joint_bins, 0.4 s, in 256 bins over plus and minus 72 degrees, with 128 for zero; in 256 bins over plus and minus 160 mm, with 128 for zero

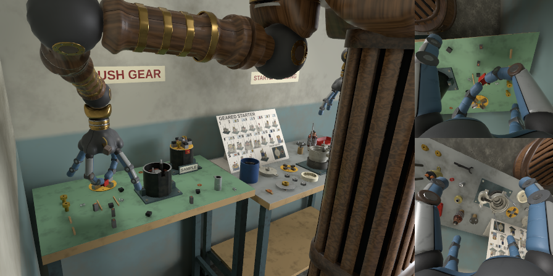R joints 107 67 -77 120 76 -112 -55, 390 -635 1061, 0 0 -100, 44 90 0, 195, tips 0 -110 179, 109 0 179, 0 109 179, -109 0 179. L joints 89 98 -115 116 86 -64 -26, 481 557 944, 0 0 -100, -61 79 0, 15, tips 0 17 164, 121 0 175, 0 -18 164, -131 0 170. Torso joints 385. Base. Camera -393 791 1373, 77 -56 -31, -58 -81 3

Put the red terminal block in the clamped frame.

128 128 128 128 128 128 128 255 128 128 128 128 128 128 128 128 128 128 128 128 125 129 133 137 127 124 201 0 128 128 128 128 128 128 128 128 128 128 128 128 127 128 128 128
